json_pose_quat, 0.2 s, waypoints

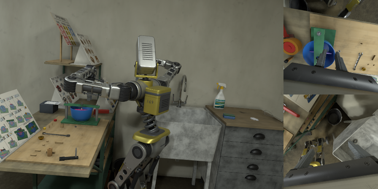R 308 -349 298, 0 0 -100, 0 -100 0, 110. L 388 167 204, -1 0 -100, -50 86 0, 28. Base. Camera -757 1244 580, 54 -82 -20, -82 -56 9
{"right": {"position": [0.308, -0.349, 0.298], "rotation": [0.000, 1.000, 0.000, 0.000], "gripper": 0.110}, "left": {"position": [0.388, 0.167, 0.204], "rotation": [0.004, 0.260, -0.966, 0.000], "gripper": 0.028}, "base": [0.000, 0.000, 0.000]}

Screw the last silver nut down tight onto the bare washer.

{"left": {"position": [0.390, 0.183, 0.203], "rotation": [0.003, 0.396, -0.918, 0.000]}}
